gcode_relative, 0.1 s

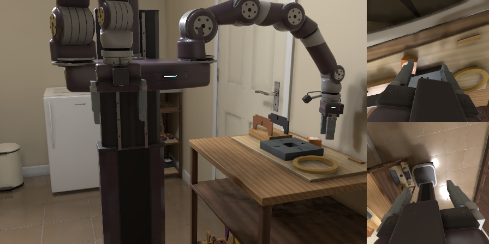R 334 -104 251, 0 0 -100, 0 -100 0, 94. L 98 695 82, 0 -1 -100, 89 -45 1, 70. Base. Camera 1148 -221 426, -92 31 -23, 32 95 0

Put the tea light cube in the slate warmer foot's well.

T2 G91 G1 X-14.2 Y-1.5 Z8.5
